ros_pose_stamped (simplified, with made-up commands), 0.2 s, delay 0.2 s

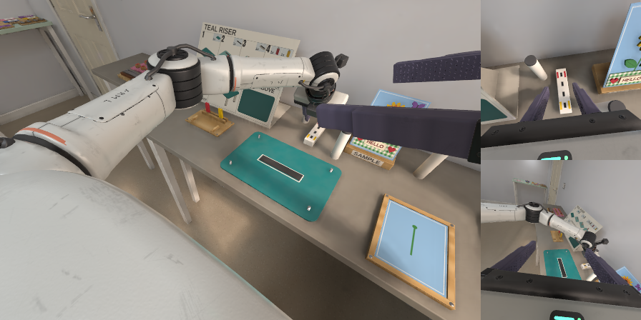R 395 52 347, 35 83 -42, 93 -34 10, 128. L 731 162 68, 57 0 -82, 0 -100 0, 60. Base. Camera 134 48 459, 55 41 -73, 59 -81 0
right_pose: {position: {x: 0.3948, y: 0.0518, z: 0.3470}, orientation: {x: -0.676, y: -0.504, z: -0.464, w: 0.271}}
right_gripper: {position: 0.1280}
left_pose: {position: {x: 0.7312, y: 0.1624, z: 0.0680}, orientation: {x: -0.954, y: -0.002, z: -0.299, w: 0.002}}
left_gripper: {position: 0.0603}
base: {forward: 0.0000, left: 0.0000, turn_left: 0.000}

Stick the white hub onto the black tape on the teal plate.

right_pose: {position: {x: 0.3948, y: 0.0516, z: 0.3470}, orientation: {x: -0.675, y: -0.504, z: -0.465, w: 0.271}}
left_pose: {position: {x: 0.7309, y: 0.1624, z: 0.0662}, orientation: {x: -0.953, y: -0.001, z: -0.301, w: 0.003}}
base: {forward: -0.0001, left: -0.0001, turn_left: 0.000}
